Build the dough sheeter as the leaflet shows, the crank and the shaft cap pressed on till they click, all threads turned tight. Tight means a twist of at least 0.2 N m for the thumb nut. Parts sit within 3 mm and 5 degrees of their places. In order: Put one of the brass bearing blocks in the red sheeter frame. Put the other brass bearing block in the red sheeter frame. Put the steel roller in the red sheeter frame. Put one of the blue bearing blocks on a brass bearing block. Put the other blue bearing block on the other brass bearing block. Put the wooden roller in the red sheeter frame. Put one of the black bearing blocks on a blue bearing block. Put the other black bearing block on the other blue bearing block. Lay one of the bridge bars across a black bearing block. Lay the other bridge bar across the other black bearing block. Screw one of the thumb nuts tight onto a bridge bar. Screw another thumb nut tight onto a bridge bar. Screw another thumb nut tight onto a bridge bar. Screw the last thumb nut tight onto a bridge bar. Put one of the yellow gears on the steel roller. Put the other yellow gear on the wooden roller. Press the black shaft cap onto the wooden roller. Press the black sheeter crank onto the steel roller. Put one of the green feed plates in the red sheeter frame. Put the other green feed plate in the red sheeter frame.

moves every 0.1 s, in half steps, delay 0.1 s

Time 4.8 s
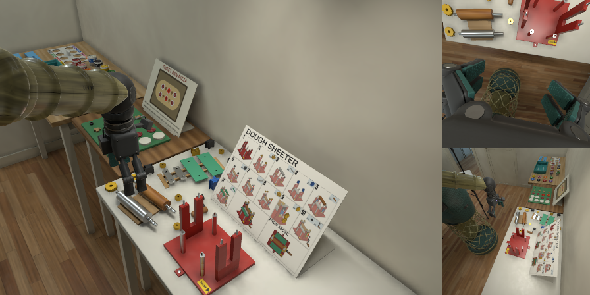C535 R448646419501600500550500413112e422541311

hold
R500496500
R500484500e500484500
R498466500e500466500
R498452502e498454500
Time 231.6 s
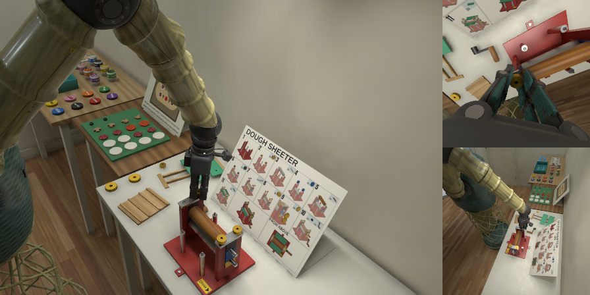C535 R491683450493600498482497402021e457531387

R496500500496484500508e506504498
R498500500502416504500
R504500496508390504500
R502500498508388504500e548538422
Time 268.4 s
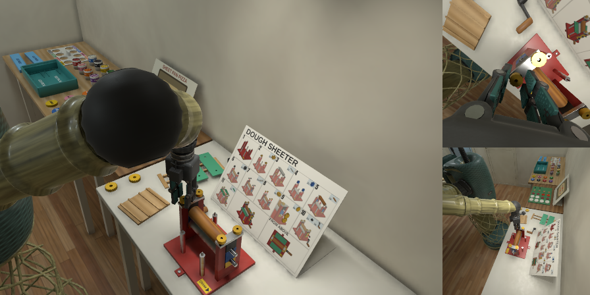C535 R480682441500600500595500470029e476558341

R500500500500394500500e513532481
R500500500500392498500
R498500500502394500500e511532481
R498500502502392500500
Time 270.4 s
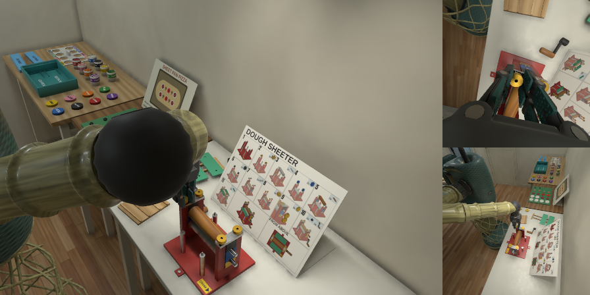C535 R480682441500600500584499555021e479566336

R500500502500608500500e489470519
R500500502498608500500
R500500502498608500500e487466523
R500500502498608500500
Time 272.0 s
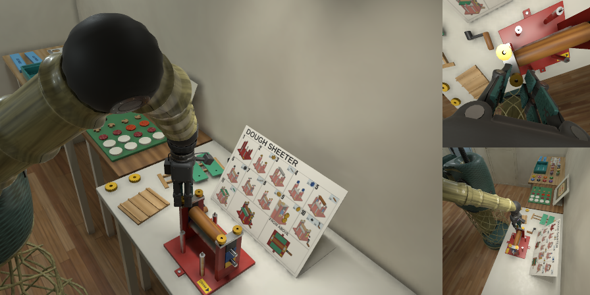C535 R480682441500600500510500400029e470546350

R498498504502392500500
R500500500502394500500e520542467
R502500498500392498500e520540471
R500500500500394500500
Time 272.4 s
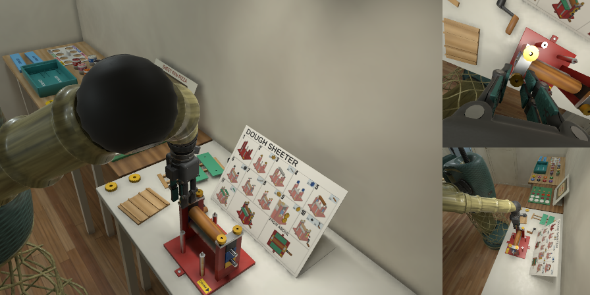C535 R480682441500600500579500439029e475556343

R498500504500392500500e515534479
R498500502500392500500
R500500500502394500500e511532479
R500500500502394500500e511532479
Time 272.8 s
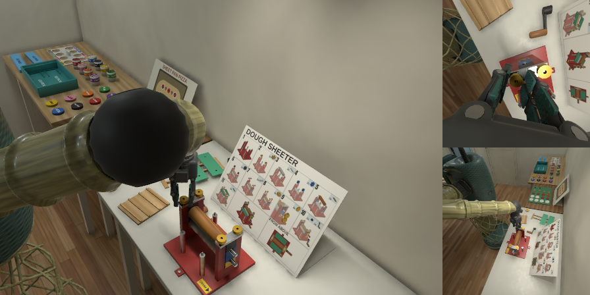C535 R480682441500600500599500513029e478563338

R500500500500392498500e511532483
R498500502500392498500
R498500502500392500500e509526486
R500498500500392500500
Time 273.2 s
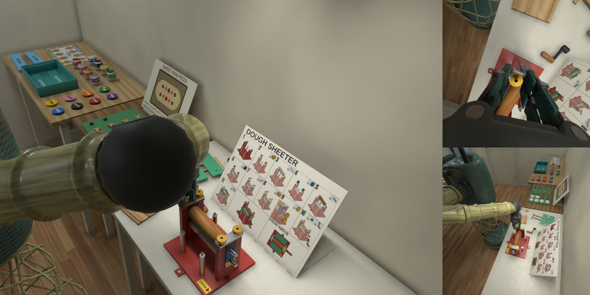C535 R480682441500600500560500580029e480569335

R500500500500392500500e509528486
R500500500500394500500
R500500500500396500500
R500500500500416500500e505516490
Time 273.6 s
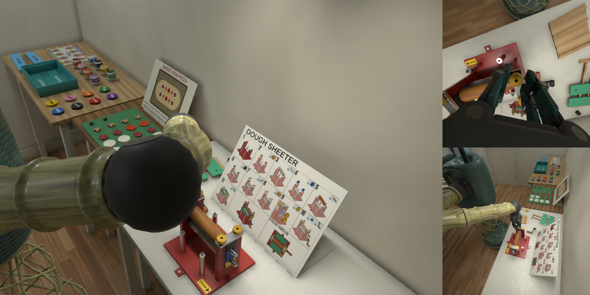C535 R480682441500600500476500597029e482575332

R498500502500456500500
hold
hold
R498500500500544500486
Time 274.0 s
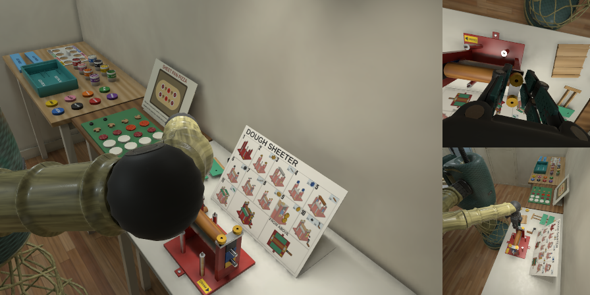C535 R480682441500600500449500586029e483577331

R498500500500586500500e496484504
R500498502500604500500
R500498500500604500500e494480508
R500498500500608500500
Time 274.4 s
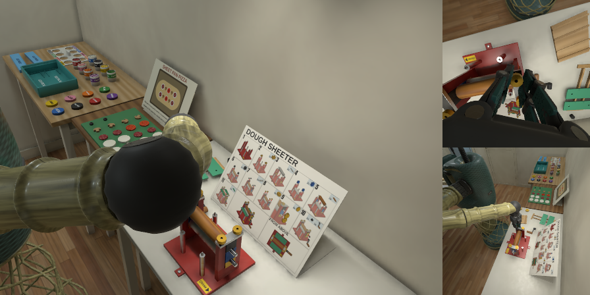C535 R480683441500600500496500600021e482574332

R500498500500608500500e491476512
R500498500500608500500
R500498500498606500500e491476514
R500498500498606500500
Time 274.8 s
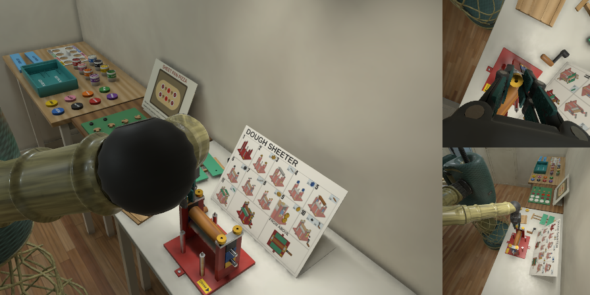C535 R480683441500600501569499573021e480568335

R500498500500608502500e489472517
R500498500500608502500e489470517
R500498500498608502500e489470519
R500498500498608502500
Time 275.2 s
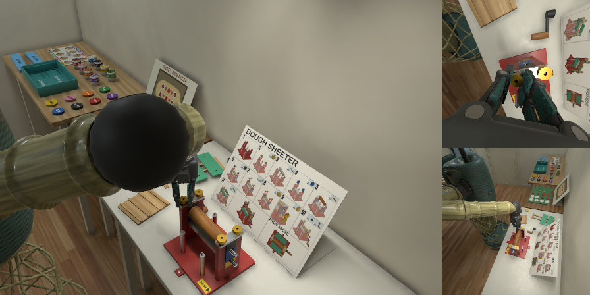C535 R480683441500600501600500502021e478562338

R500498500498608500500e485464525
R500498500498606500500
R500498500498606500500e482462529
R498500500498608500500
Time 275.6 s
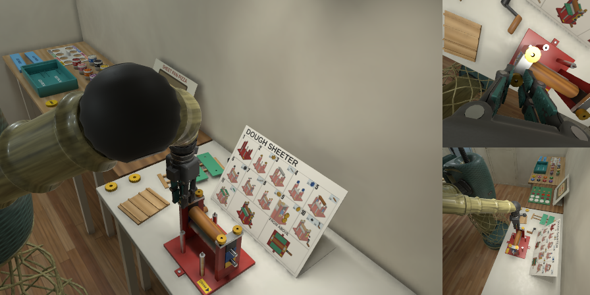C535 R480683441500600500572500430021e475555343

R498500500498610500500e478456537
R498500500498612500500
R498500500498612500500e471452549
R498500500498592502510
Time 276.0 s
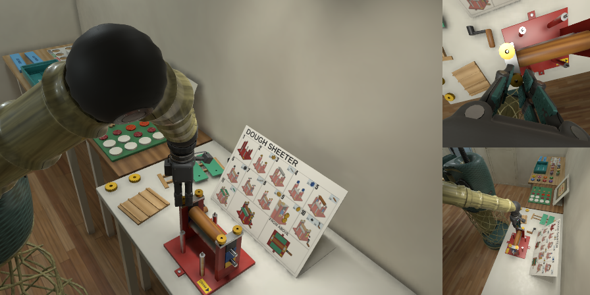C535 R480683441500600501499501400021e470546351

R498500500498512500508e500498504
R500498502500432500500
R502500500500392500500e530548456
R502500498500386500500
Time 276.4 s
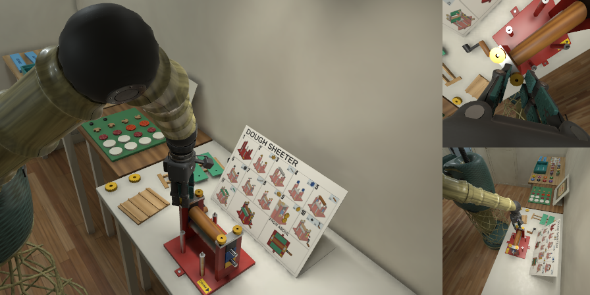C535 R480682441500600500484500401029e469544352

R500500500500390500500e524546461
R498498504500392500500
R498500502502394500500e520542469
R500500500502394500500e518540469
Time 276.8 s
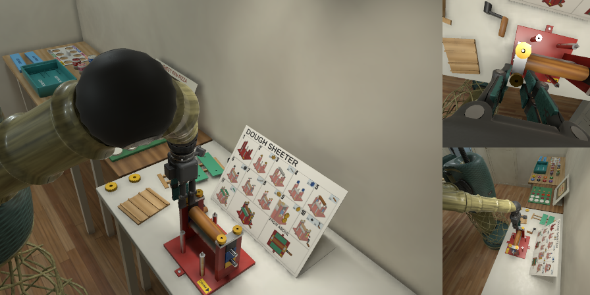C535 R480682441500600500570500428029e475556343

R500500498500392500500e515538473
R500500502500392498500
R500500502502394498500e513532481
R500500502500394500500e515536479
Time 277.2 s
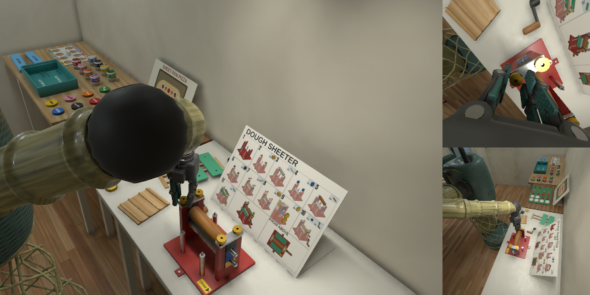C535 R480683441500600500599500489029e477562339

R498500500500392500500
R500500500500392500500e509528484
R500498500500392500500
R498500500500392500500e509526484
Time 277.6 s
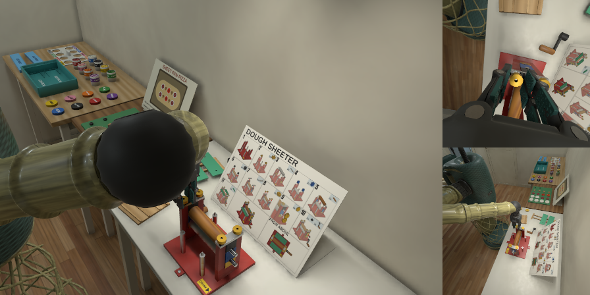C535 R480683441500600500577500563029e480568335

R498500502502392500500
R500500500502394500500e507526486
R500500500500394500500
R498500502500396500500e509526490
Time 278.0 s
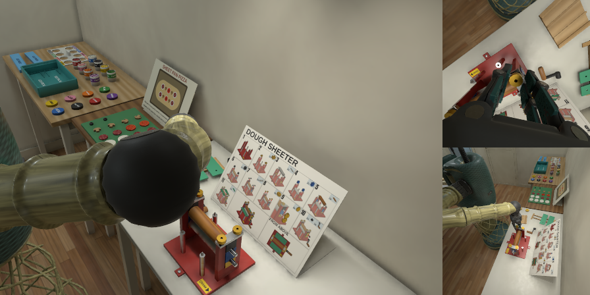C535 R480682441500600500508500600029e482573332

R500500502500422498486
R500500500500498500500
R500500500500568500500e496486504
R500500500500602500500
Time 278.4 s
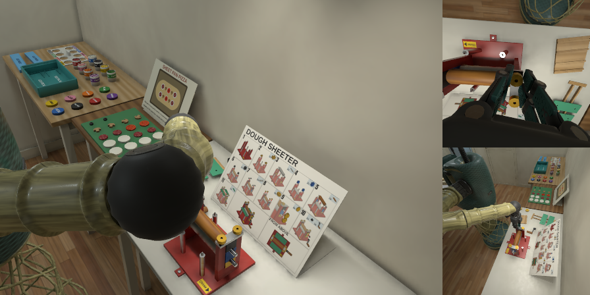C535 R480683441500600500463500593021e482576331

R500500500500608500500e493478510
R500500500500608500500
R500500500500608500500e493478512
R500500500498608500500
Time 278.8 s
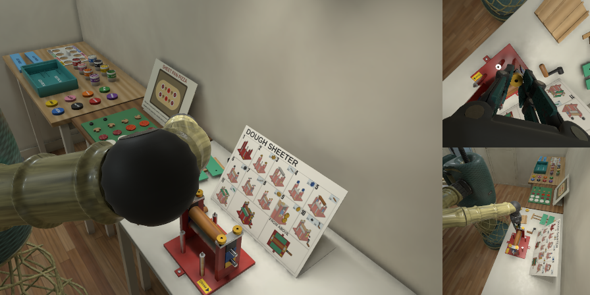C535 R480683441500600500538500592021e481571333

R500500502498608502500e493476516
R500500502498608502500
R500500502500608500500e489472515
R500500500500608500500
